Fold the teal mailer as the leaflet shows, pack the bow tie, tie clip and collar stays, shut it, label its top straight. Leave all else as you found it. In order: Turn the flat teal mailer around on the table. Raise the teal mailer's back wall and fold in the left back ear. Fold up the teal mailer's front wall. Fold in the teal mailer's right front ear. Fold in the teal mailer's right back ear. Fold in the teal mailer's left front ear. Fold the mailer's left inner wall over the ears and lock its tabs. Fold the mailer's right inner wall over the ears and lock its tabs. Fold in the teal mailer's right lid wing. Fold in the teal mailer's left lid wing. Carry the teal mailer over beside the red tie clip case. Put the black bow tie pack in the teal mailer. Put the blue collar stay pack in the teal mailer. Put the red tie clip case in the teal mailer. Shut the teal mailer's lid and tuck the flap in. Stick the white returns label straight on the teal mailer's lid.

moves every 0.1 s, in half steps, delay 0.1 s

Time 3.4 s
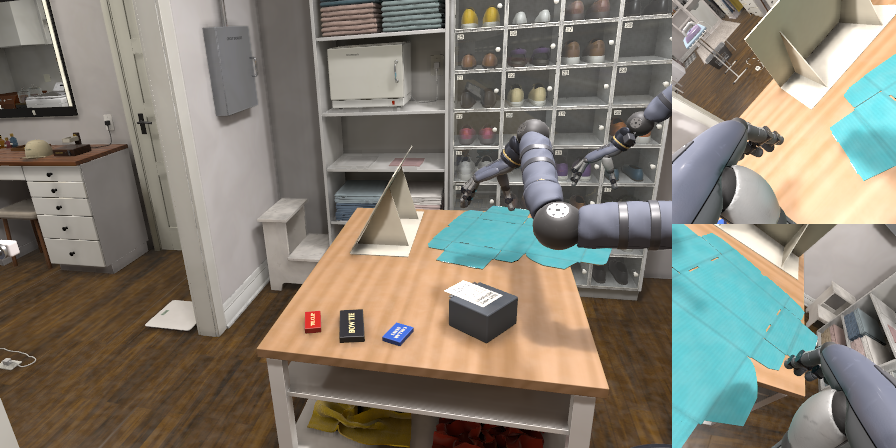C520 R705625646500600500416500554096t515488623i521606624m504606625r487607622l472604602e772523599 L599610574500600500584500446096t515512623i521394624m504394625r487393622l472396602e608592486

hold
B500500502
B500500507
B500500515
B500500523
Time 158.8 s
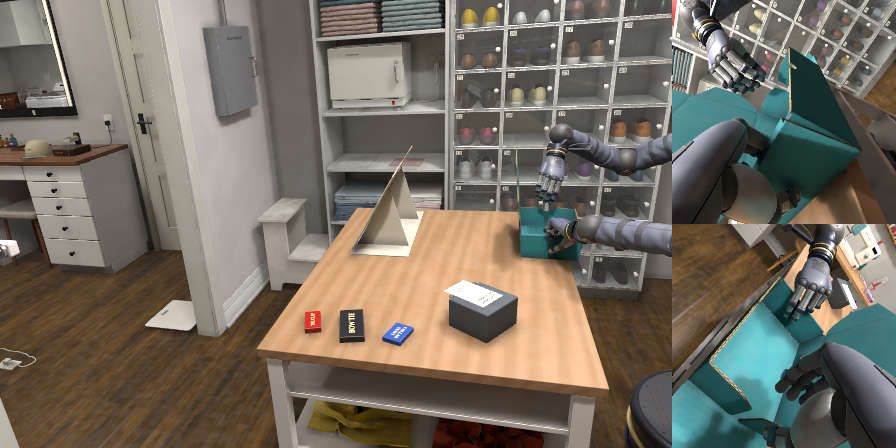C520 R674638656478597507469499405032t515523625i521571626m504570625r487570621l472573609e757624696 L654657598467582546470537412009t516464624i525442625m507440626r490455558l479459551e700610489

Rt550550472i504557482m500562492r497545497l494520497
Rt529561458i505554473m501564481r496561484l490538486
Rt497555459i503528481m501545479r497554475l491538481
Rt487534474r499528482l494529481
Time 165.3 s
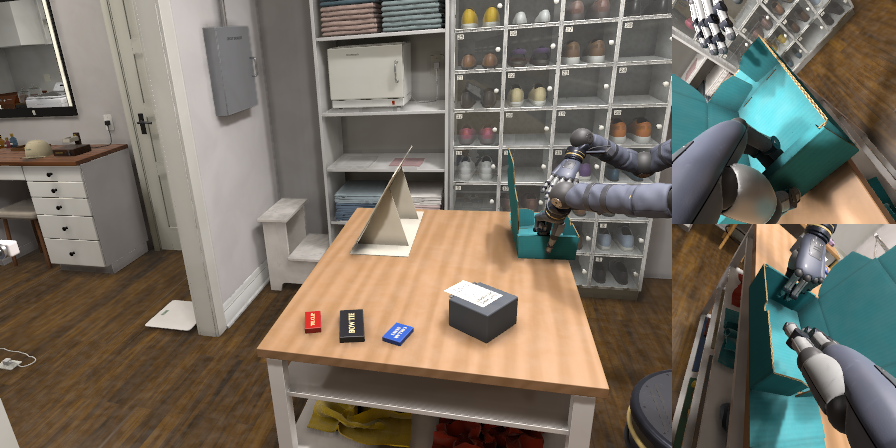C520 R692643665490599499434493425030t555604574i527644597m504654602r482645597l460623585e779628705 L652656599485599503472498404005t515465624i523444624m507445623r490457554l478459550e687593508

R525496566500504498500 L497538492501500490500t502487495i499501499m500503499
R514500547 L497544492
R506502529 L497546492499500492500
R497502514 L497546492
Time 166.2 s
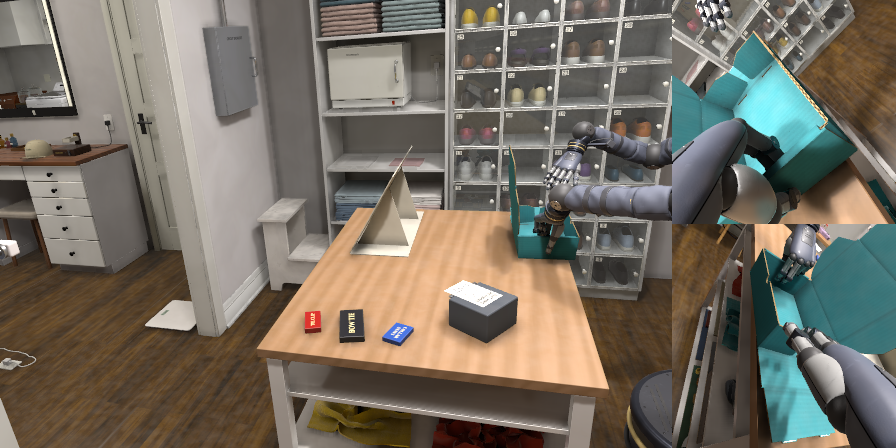C520 R700641681490600500432493427029t555604574i527644597m504654602r482645597l460623585e790624710 L652657599486599504472500404005t515465624i522444623m507446622r490457553l478459550e687594508

R488506501
hold
R488504501
hold
hold
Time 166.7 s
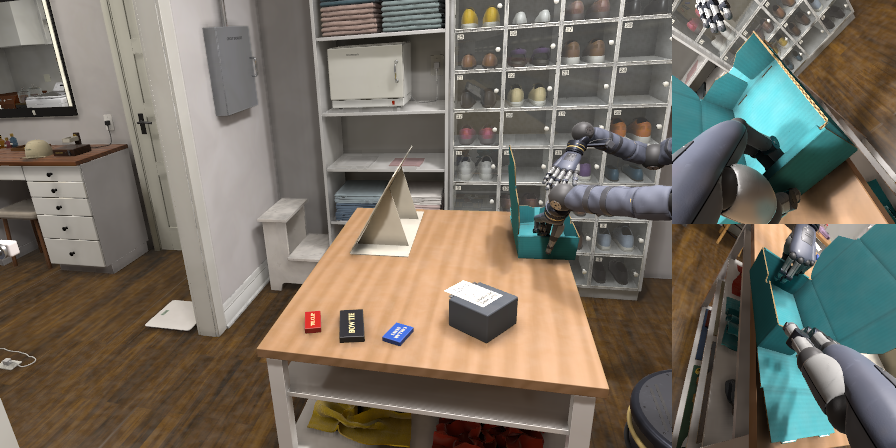C520 R699641681490600500432493427029t555604574i527644597m504654602r482645597l460623585e789624710 L652657599486599504472500404005t515465624i522444623m507446622r490457553l478459550e687594508

hold
L496538496t502484495i500503499m499504499l500500501
L496528498t503475490i499508497m499508497
L494518502t503473489i499509497m499509497
L492506503m499509496
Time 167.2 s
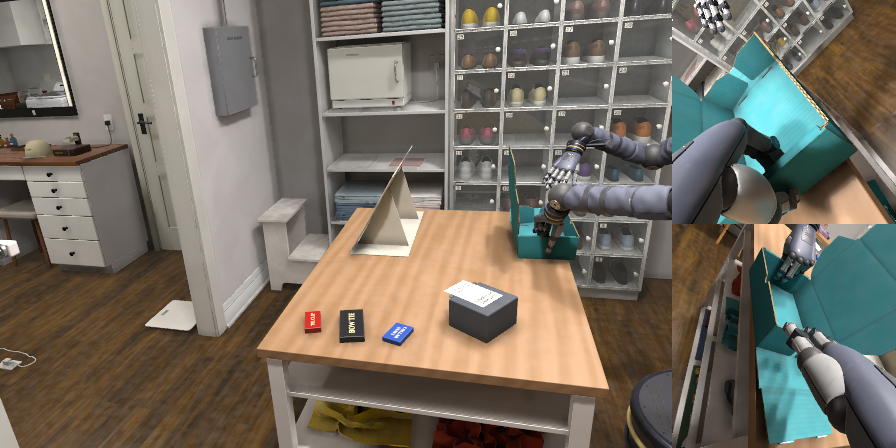C520 R699641681490600499432493427029t555604574i527644597m504654602r482645597l460623585e789624710 L652657599487599504471500404005t515465623i523445623m506446623r490457554l478459551e687594508

L492500503t503473488e497492508
L496494502m499510495e498490504
L510494495500504496500i498510496m500510495
L525496492500508496500l500500499
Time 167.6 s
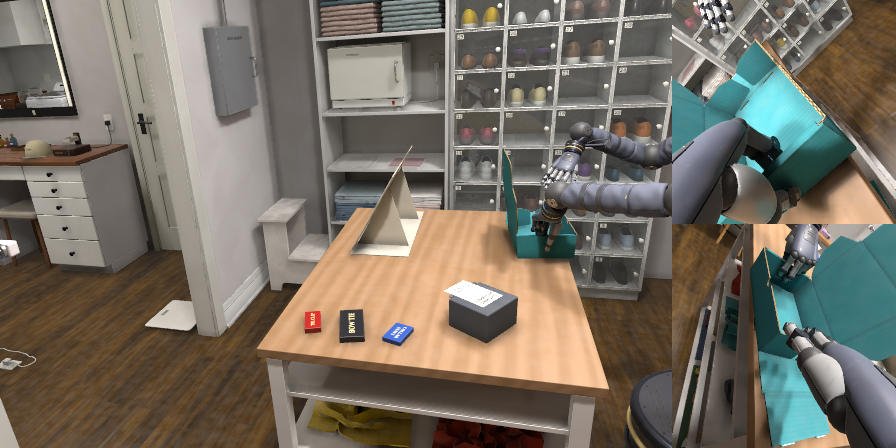C520 R698642681491600499432493427029t555604574i527644597m504654602r482645597l460623585e789624710 L652656599489599503471499404004t515464623i523444624m505446623r490456555l478459551e687593509

L529500492500508498500t502478491i498509496m500509496
L525504494500506498500t501482493i499508497m500507497
L512508497500504498500t501479492i499510496m500508496
R500502500 L504510498t501477490i499512495m500509495
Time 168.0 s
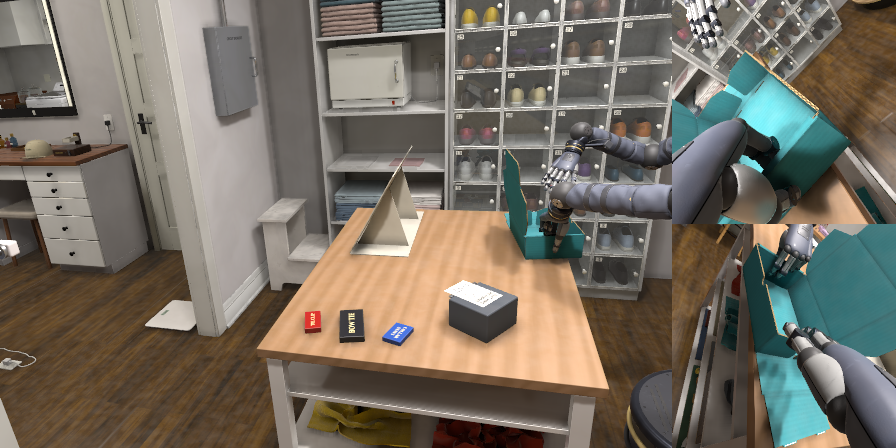C520 R698642681491600499432493427029t555604574i527644597m504654602r482645597l460623585e789624710 L657656598491599503466500406005t516464623i523443625m506446623r490457556l478459551e688593507

Lt501478491i499511495m499508496
Lt500482493i499509496m499506497
Lt500479492i498510496m500507497
Lt500476490i498512495m500509496
Rt501500500 Lt500475489
Rt511492504i499495506m500498503r500498502 Lm499509495
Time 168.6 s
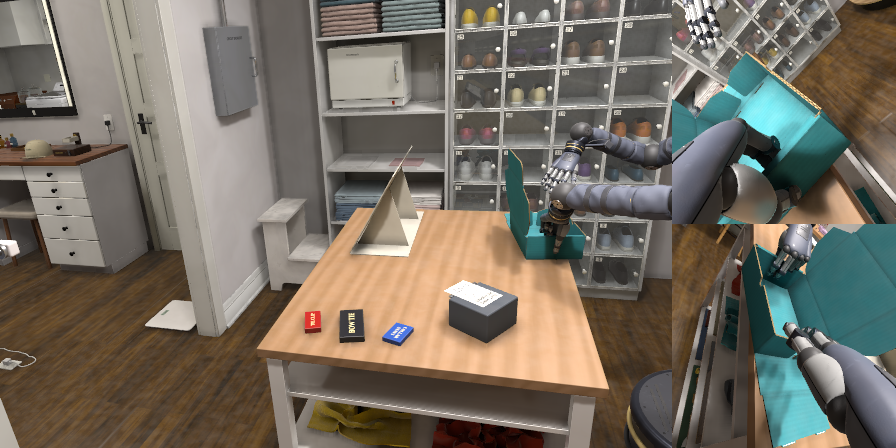C520 R698642681491600499432493427030t555604574i527644597m504654602r482645597l460623585e789624710 L657657598490599503466500406004t516464624i523443624m506446623r490457555l478459551e688593507

Rt523467520i499486514m501487511r501480515l501492508
Rt514438538i498471523m502470519r504429519l506459520
Rt481414545i498470520m502463519r507402486l515425502
Rt442412532i498480513m501467512r507419456l517427469
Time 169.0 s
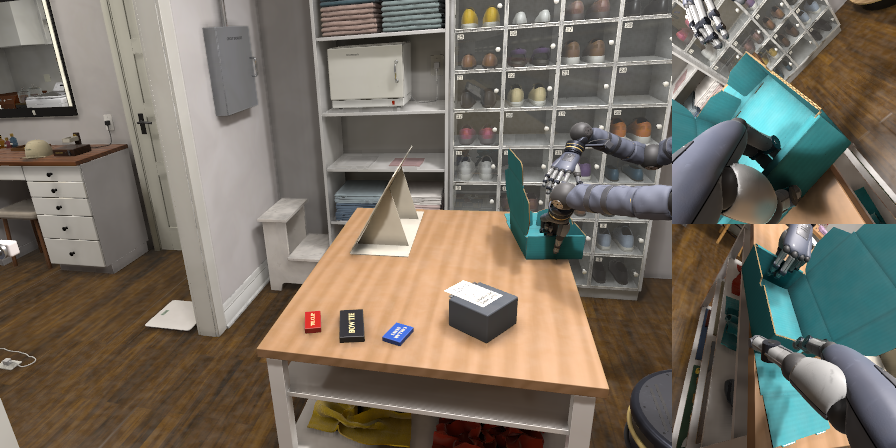C520 R698642681491600499432493427050t577564601i525624615m506633617r484599619l464599602e789624710 L657657598490599503466500406004t516464624i524443624m505447623r490457555l478459551e688593507

Ri499489506m500480505r504463453l507456457
Rt464469500i499494503r501493477
Rt487488497m500497500r500499493l504500493
R500500498500502500500t495496499i500498501r500500495l502500497
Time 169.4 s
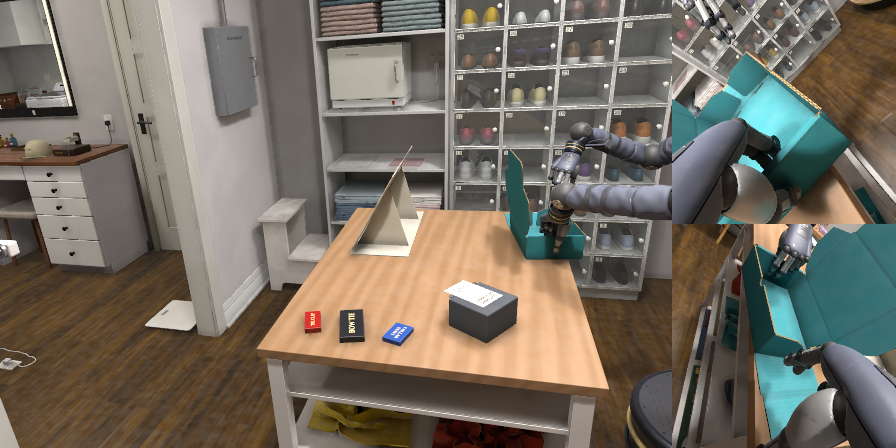C520 R698642681491600499432493427096t519490624i524607624m506607625r490540571l478539562e789624710 L657657598490599503466500406004t516464624i524443624m505447623r490457555l478459551e688593507

R497500490500504500500r500501496
R494498477500508498500r500500498
R487496457500518496500r500500499
R483494437500526494500 Lt499475489i497513494m500509496
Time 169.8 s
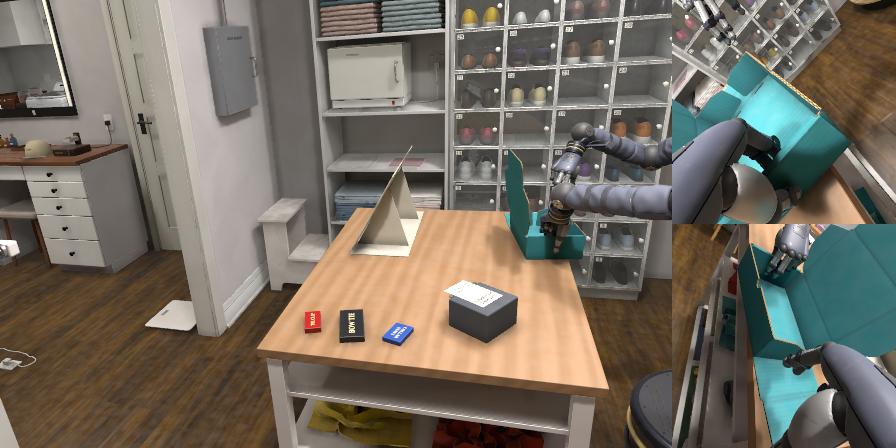C520 R697642677492600500428494431096t515488623i524606624m506606625r490540567l479539560e788625709 L657657598490599503466500406004t516464624i524443624m505447623r490457555l478459551e688593507

R478494424498530494500
R476492418498532494500
R476494416499532492500
R478496420499530492500
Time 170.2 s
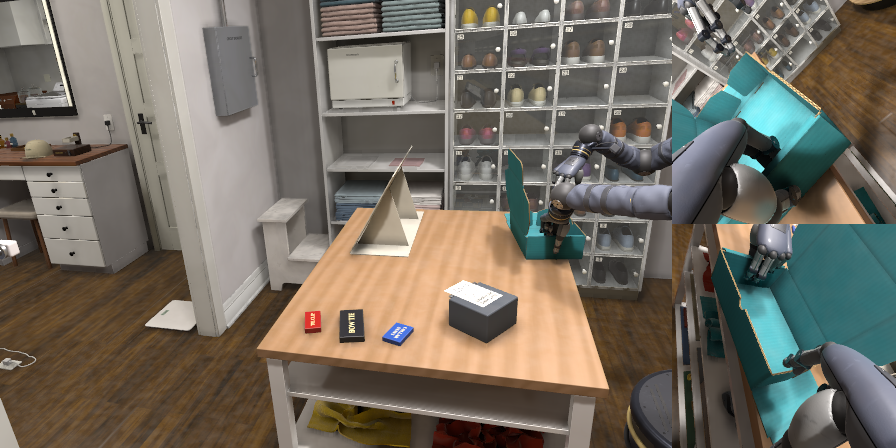C520 R692640661497600501414497449096t515488623i524606624m506606625r490540566l479539560e779628705 L657657598490599503466500406004t516464624i523443624m506446623r490457555l478459551e688593507

R482514440498522496500
R491532465500514498500
R499548486
R502550494500504500500
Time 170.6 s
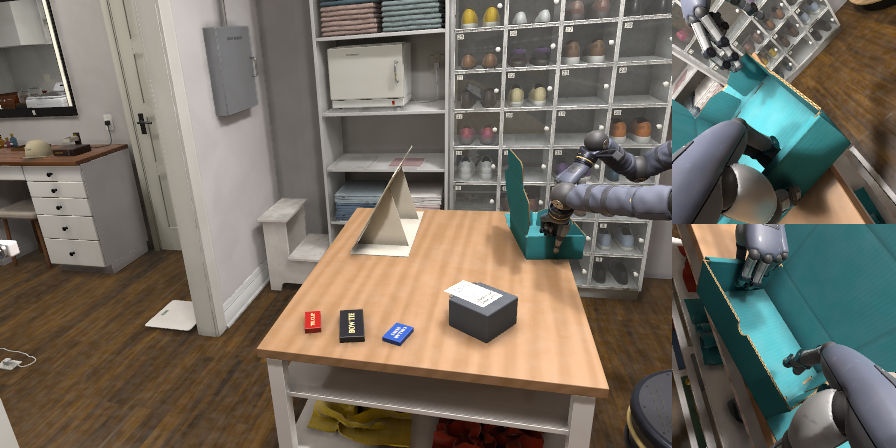C520 R690644650500600501408500462096t515488623i524606624m506606625r490540566l479539560e771632699 L657657598490599503466500406004t516464624i523443624m506446623r490457555l478459551e688593507

R511534493500506500500
R521514488500508500500
R525502486500508500500 Lt498476489
R525500484500508500500
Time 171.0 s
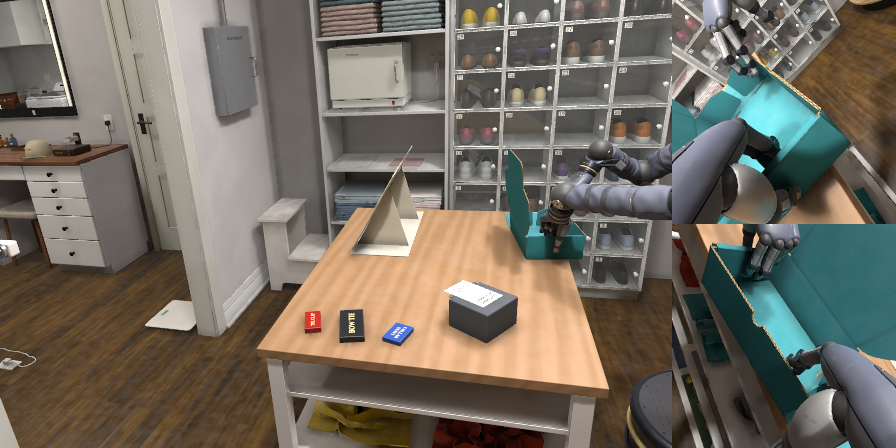C520 R693650648500600500406500466096t515488623i524606624m506606625r490540566l479539560e774635698 L657657598490599503466500406004t516464624i523443624m506446623r490457555l478459551e688593507

R525500484500510500500
R525500482500510500500
R527500482500508500500i500498501
R525500482500508500500
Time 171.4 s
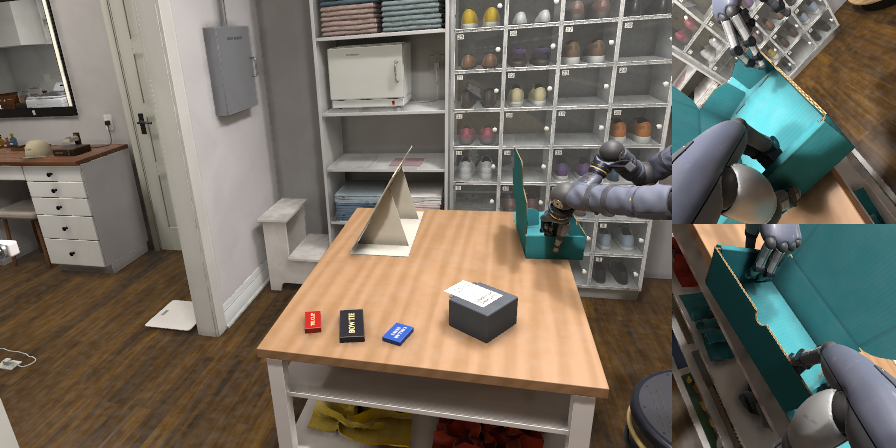C520 R698650644500600500404500473096t515488623i523608624m506606625r490540566l479539560e777637697 L657657598490599503465500406004t515464624i522444624m506446623r490456556l478459551e688593507

R521502486500508498500 Li499511495
R517502489500506498500i501496502
R511502493i501495502
Ri501494502 Lt500474489i498509496m499509495
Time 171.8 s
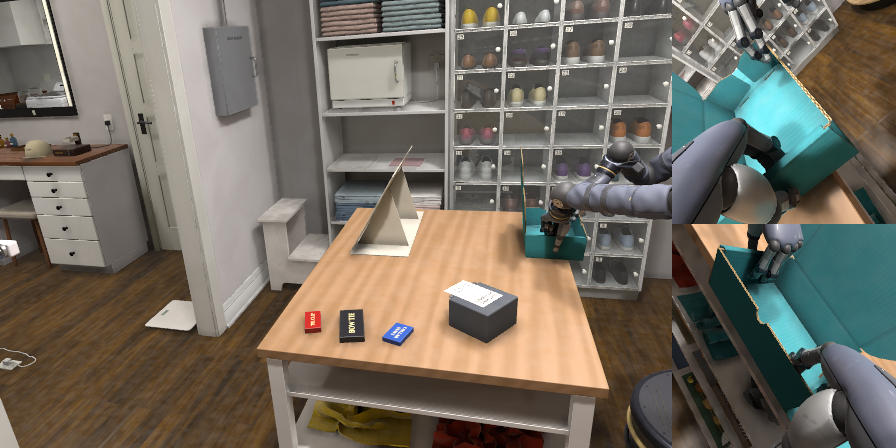C520 R702650642500600500402500479096t515488623i524609623m506606625r490540566l479539560e778638696 L658656598490599503465499406004t515465624i524445623m506446623r490456556l478459551e688593507

Ri500493502
Ri500493502
L500500500500500500500
Ri499495502
Ri499495502
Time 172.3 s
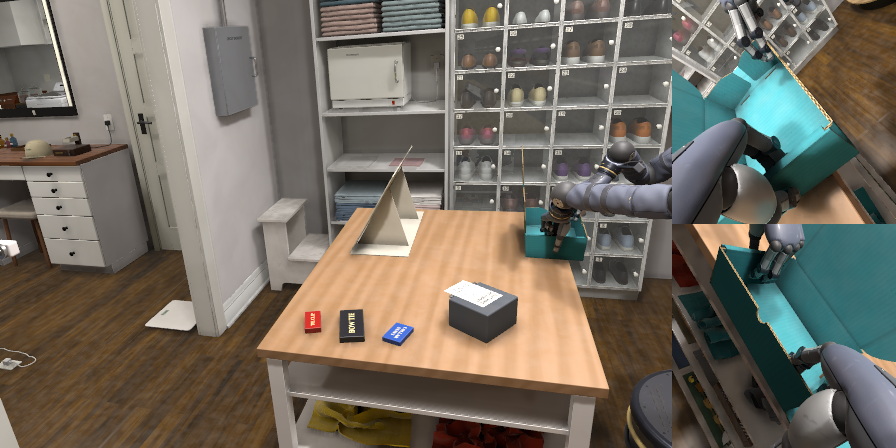C520 R702650641500600500402500479096t515488623i524605624m506606625r490540566l479539560e778639696 L658656598489599502464498407004t515465624i523445623m506446623r490456556l478459551e687593507

Ri499497501 L498500498
L500500500500500500500
hold
hold
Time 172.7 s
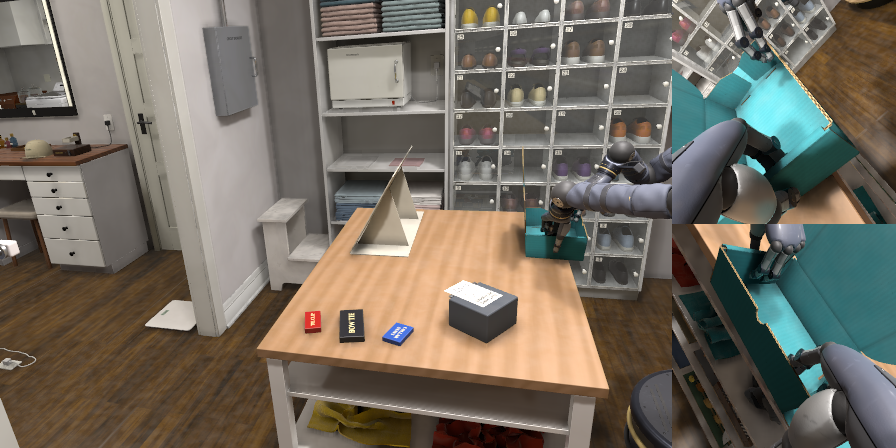C520 R702650641500600500402500478096t515488623i524604625m506606625r490540566l479539560e778639696 L658657598489599502464498407004t515465624i523445623m506446623r490456556l478459551e687593507

Ri500499500
Lt501476490
Ri500501500 L498502498502498498500t500488496i499504498m500505498
L496504496504496496500t500501500i500499500m500499500r500500501
Ri500499500 L494506494t500502500i500498500m500498500
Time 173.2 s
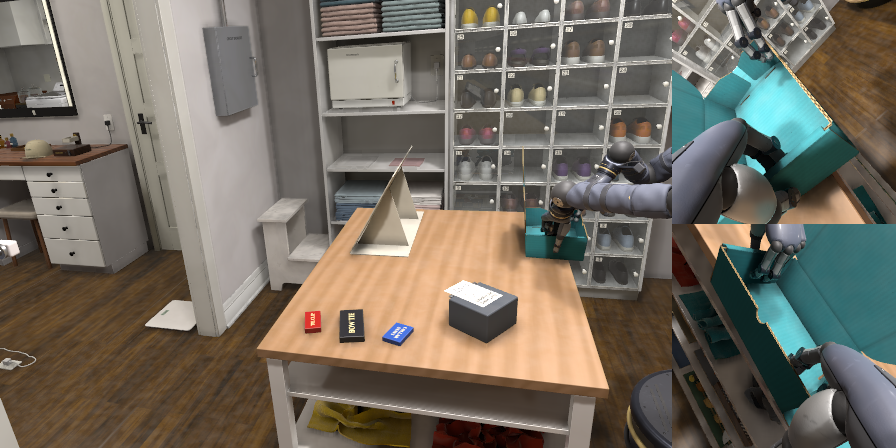C520 R702650641500600500402500478096t515488623i524604625m506606625r490540566l479539560e778638696 L658657598489599502464498407005t515465624i523445623m506446623r490456556l478459551e687593507

L494506494t500502500i500497500m500497500
Ri499496501 Lt500503500i500496500m500496500
Ri499496501 L496506496500498498500t500508500i501490501m500490501r500501502l501501502
Ri499495502 L496506496t500516500i501481502m500482501r500504505l501501503
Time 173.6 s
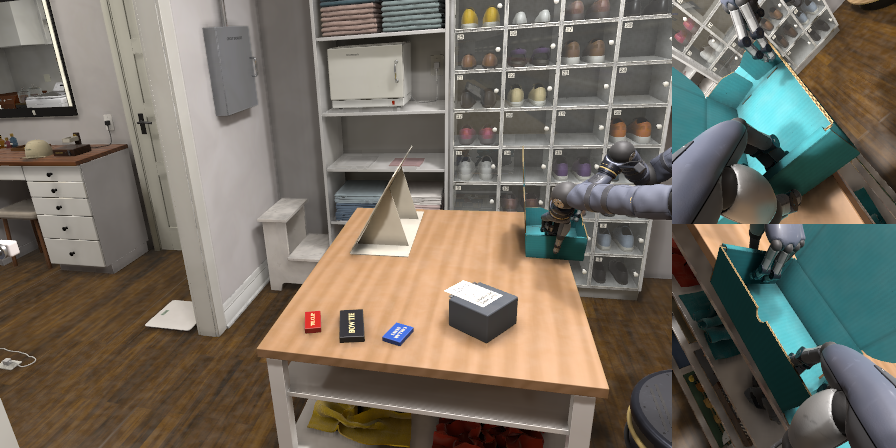C520 R703650642500600500402500478096t515488623i524604624m506606625r490540566l479539560e778638696 L658656598490599503465499406011t515468624i523442623m507443624r490456556l478459551e688593507

Ri499495501 Lt500515500m500482501r500504509l501502506
Li500489501r500503509l500500504
Ri500496501 Lr500501508l500501503
Ri501497501 Lr500500509l500500502
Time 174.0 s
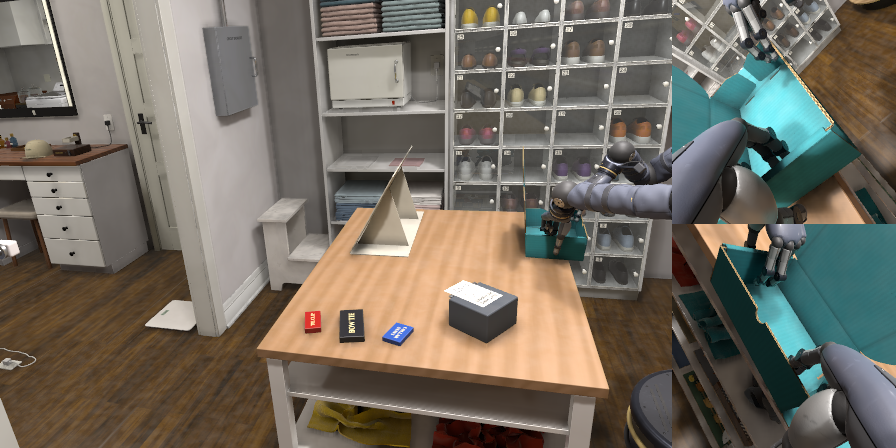C520 R703650641500600500402500478096t515488623i522601625m506606625r490540566l479539560e778638696 L658656598489599504465500406045t515483624i524424625m507424625r490460561l478460556e688593506

Ri501496501 Li500499500r500501508
Ri501494501 Lm500499500r500500509l501500502
Ri501495501 Lr500500508
Lr500499508l501500502
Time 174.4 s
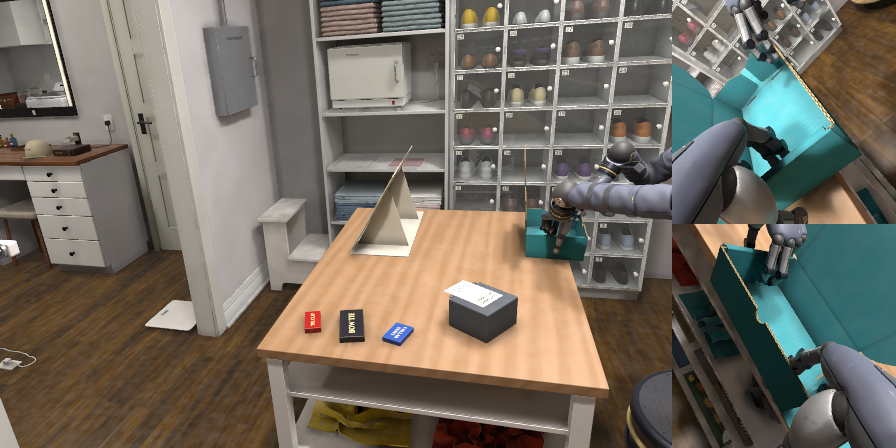C520 R703650641500600500402501479096t515488623i523600626m506606625r490540566l479539560e778638696 L658655598489599504466500406048t515485624i524422625m507422625r490461565l478461558e688593506

Ri501496501
Ri501495501 L496512500r499498507
Ri501494502 L498506500
R496498502i500494502 L500488502498498498500
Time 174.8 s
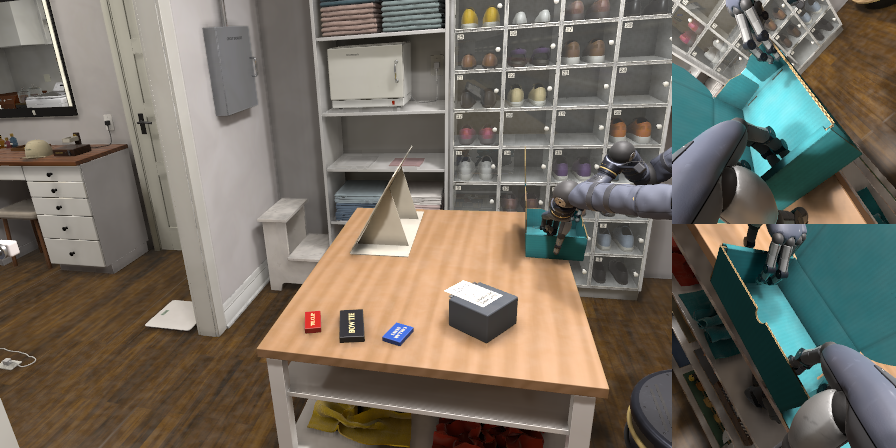C520 R703650641501600500402501479096t515488623i523599626m506606625r490540566l479539560e778639696 L658655597489599505466501406049t515485624i524422625m507422625r490461567l479461560e688593505

R496494502i500494501 L502462504
R494486504500502500500 L504442504500498502500r500499502
R494476504i500498500 L506436504500496504500r501501497e501466492
R496464504500502502500i500508499 L506452521r501501496e495472510
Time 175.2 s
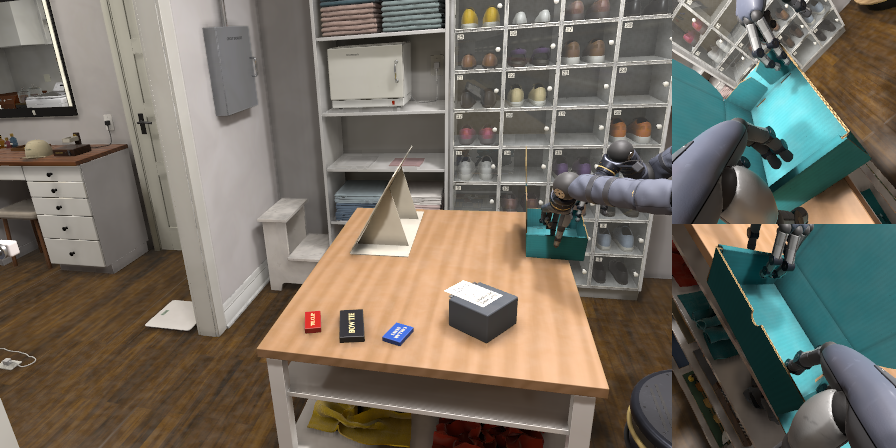C520 R701649642501600500402501479096t515488623i523593627m506606625r490540566l479539560e777638696 L657648598489599504467500406049t515485624i524422625m507422625r489460573l479461560e688590505

R500454506i500510498 L510478547502498500500e490482529
R512466525500502502500i500511497 L515504565502498500500r500500498
R528486554500502506500 L515520571500496500500r500499497
R541502571497504510500 L512538555r500500498
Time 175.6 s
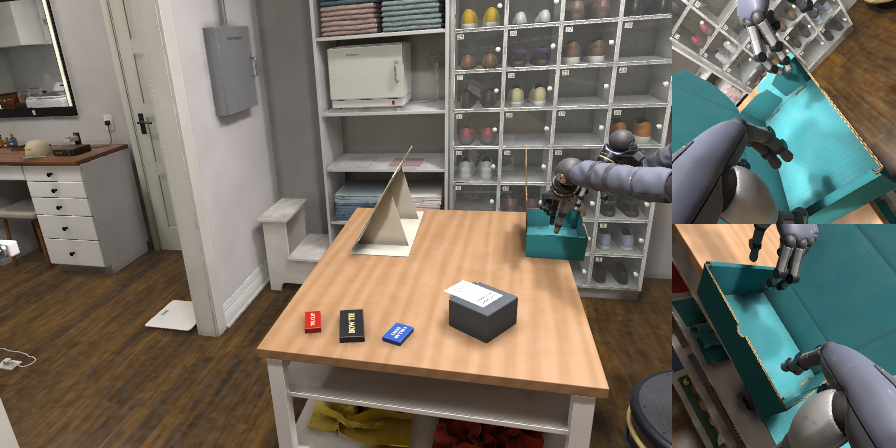C520 R702641644499600500402499480096t515488623i523600626m506606625r490540566l479539560e775635698 L660642607487599505469501405049t515485624i524422625m507422625r490461569l479461560e686586510

R546506578497504512500 L510556527r500500498
R546510576497504512500 L504566504r500500499
R543512573497504510500 L500566496e502530506
R539524569499504510500 L498554496e502522504
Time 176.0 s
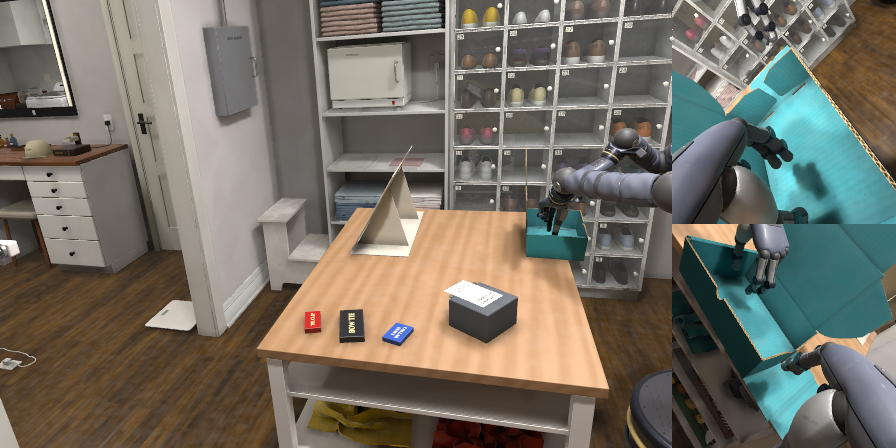C520 R711642661491600498402491483096t515488623i523601626m506606625r490540566l479539560e799629708 L662653614487599504470500404049t515485624i524422625m507421625r490460567l479461560e685592517

R537538561499506512500 L498538498
R534548549499506512500e596444503 L500530498
R527554536499504510500e575468492 L500526496
R518550523499502508500 L498532494
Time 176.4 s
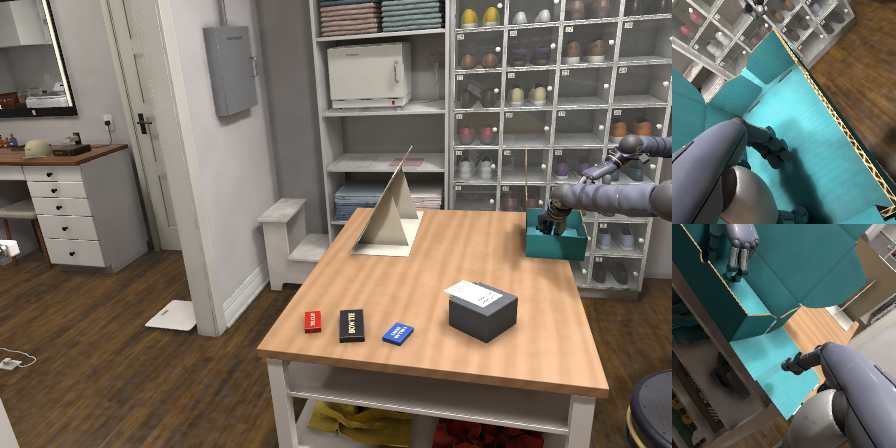C520 R719649674482598498402482487096t515488623i523601626m506606625r490540566l479539560e823616711 L661661614487599505470501404048t515485624i524423625m507421625r490460567l479461560e685596518

R511536515500502504500 L497538492i500498500
R503520510500502502500 L496540494
L497540492t501500501i500498501
R494506502 Lt502500501i500497501
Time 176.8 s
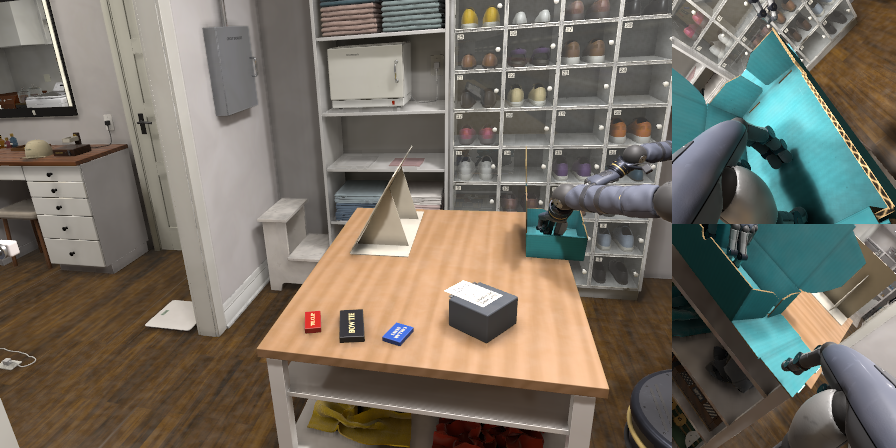C520 R722656677478597498403477488096t515488623i523601626m506606625r490540566l479539560e831616708 L661662614487599506471502404048t514485624i524423624m507421625r490460567l479461560e685596518

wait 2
L496540494i501497501
Lt503500501
R496500502
Li500497501
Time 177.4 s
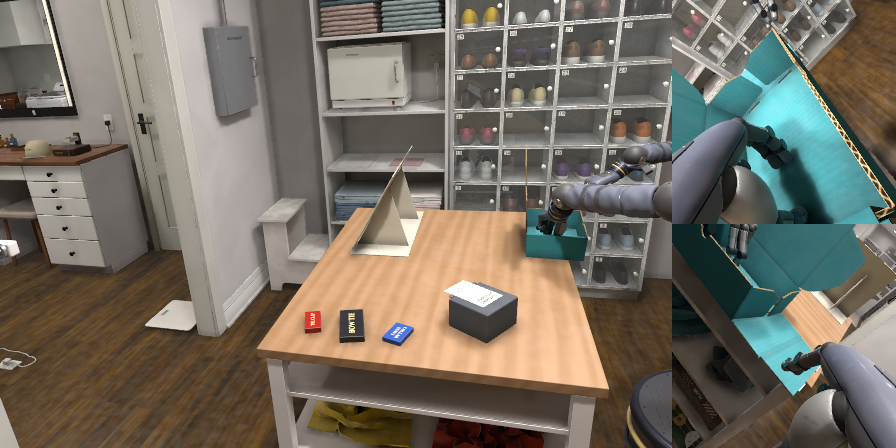C520 R722657677478597498403477489096t515488623i523601626m506606625r490540566l479539560e832616708 L661662614487599506471502404048t514484624i524423625m507421625r490460567l479461560e685596518

Lt503501501i500496502
hold
hold
hold
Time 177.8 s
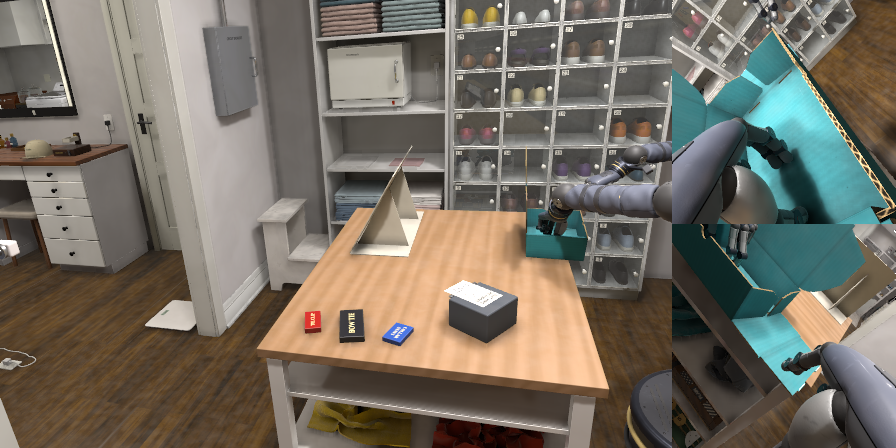C520 R723656677478597498403478489096t515488623i523601626m506606625r490540566l479539560e832616708 L661661614487599506470502404048t514485625i524423626m507421625r490460567l479461560e685596518

hold
Li501494501
hold
hold
Lt504501500i500494500
Li500493500
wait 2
Lt504502501
hold
Li500493501
hold
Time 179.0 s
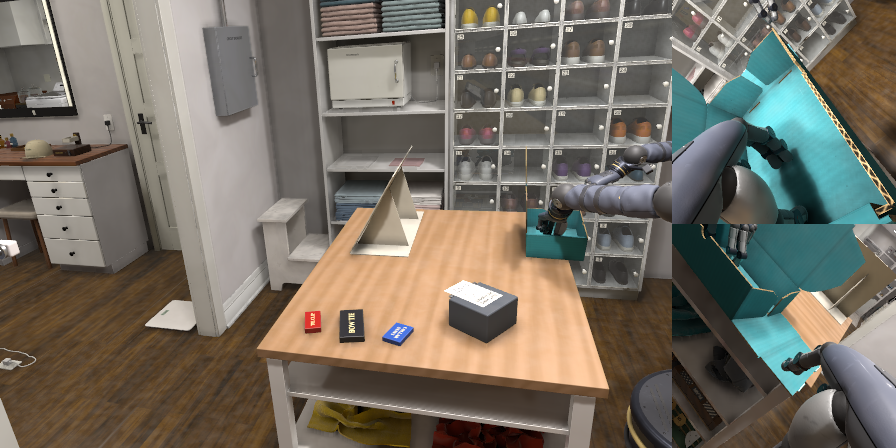C520 R723656677478597498403478489096t515488623i523601626m506606625r490540566l479539560e832616708 L661661614487599506470502405047t515484624i524422625m507421625r490460567l479461560e685596517

hold
Lt504503501
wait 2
R500512502
R504522500498504502500 Lt505504500
R506536500499508508500 Li500492500
R506550498499510514500
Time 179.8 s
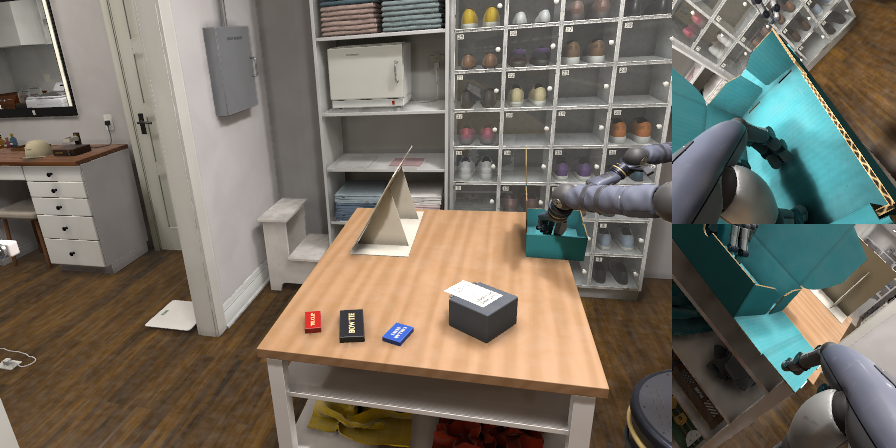C520 R724658677477597498403477490096t515488623i523601626m506606625r490540566l479539560e834617706 L661661614487599506470502405047t515484625i524422625m507421625r490460567l479461560e685596518

R504566498499514518500
R498574500500518524500 Lt505504501
R490572499500518524500 Li500492501
R486564499500516520500
